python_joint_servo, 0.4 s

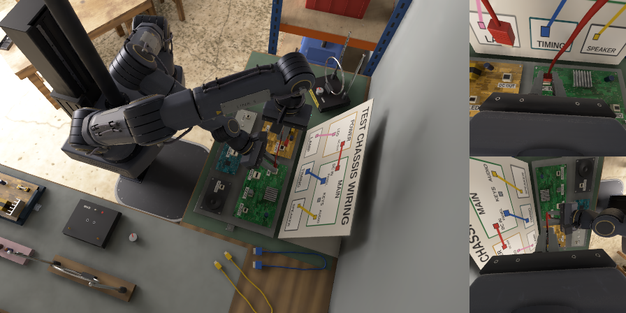R joints -11 52 32 47 -45 99 -57, 584 -73 295, 1 -7 -100, -100 1 -1, 2. L joints -68 80 -52 95 149 3 84, 578 -57 61, 74 0 -68, -1 -100 0, 17. Torso joints 513. Base. Camera 615 -510 1029, -16 41 -90, 95 31 -3
right.servo_j([-0.192, 0.903, 0.558, 0.815, -0.788, 1.735, -0.996])
right.gripper.move(0.002)
left.servo_j([-1.194, 1.395, -0.905, 1.664, 2.605, 0.048, 1.459])
left.gripper.move(0.017)
torso.move(0.513)
base.move(0.000, 0.000, 0.000)

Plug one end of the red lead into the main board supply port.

right.gripper.move(0.000)
left.servo_j([-1.204, 1.424, -0.921, 1.662, 2.625, 0.060, 1.475])
left.gripper.move(0.000)
